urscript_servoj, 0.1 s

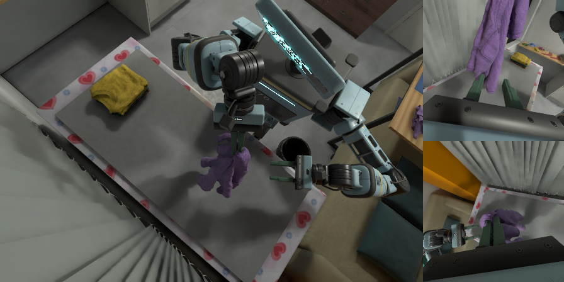R joints 137 16 -60 69 96 -97 41, 511 -36 537, 41 45 -79, 43 -86 -27, 3. L joints 103 67 -63 129 104 -40 0, 429 126 345, 40 -84 -36, -90 -43 0, 40. Torso joints 472. Base. Camera 718 -85 1086, -32 -3 -95, -54 83 16
servoj([2.3849, 0.2816, -1.0436, 1.2013, 1.6785, -1.6993, 0.7154]) # right
rq_move(247) # right
servoj([1.8036, 1.1709, -1.0976, 2.2592, 1.8150, -0.6961, -0.0080]) # left
rq_move(163) # left
set_torso([0.472])
set_base([0.000, 0.000, 0.0000])

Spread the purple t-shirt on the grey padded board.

rq_move(243) # right
servoj([1.8012, 1.1733, -1.0957, 2.2563, 1.8213, -0.6970, -0.0162]) # left
rq_move(170) # left
set_base([0.000, 0.000, -0.0001])
